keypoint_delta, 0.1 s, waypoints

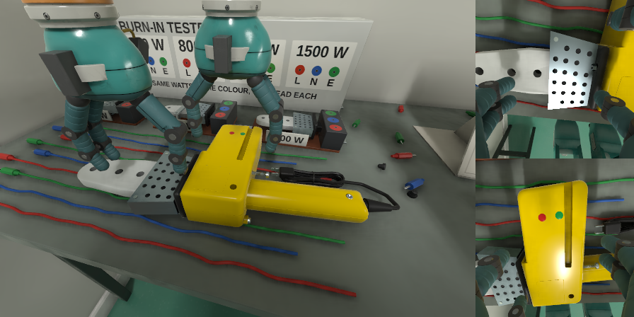R -7 154 244, -1 100 1, 97 1 -23, 104, tips 0 -61 145, 12 60 147, -12 60 147. L -130 159 188, 0 100 -1, 99 0 -16, 90, tips 0 54 146, 12 -53 147, -12 -53 147. Base. Head 14 40. Camera 245, 0 64 77, 100 0 0

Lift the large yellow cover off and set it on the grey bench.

R499517499505500502496501503t500500500i500500500m500500500 L500515499495499500504499499t500499501i500500500m500500500 B499500500 E497500
